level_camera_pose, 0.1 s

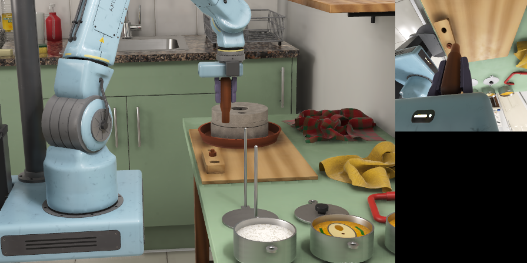R 75 334 1578, 0 100 -1, 100 0 8, 25. Camera 1285, 0 26 97, 100 2 0
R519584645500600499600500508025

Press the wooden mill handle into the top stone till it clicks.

R523580656500600500600500508000
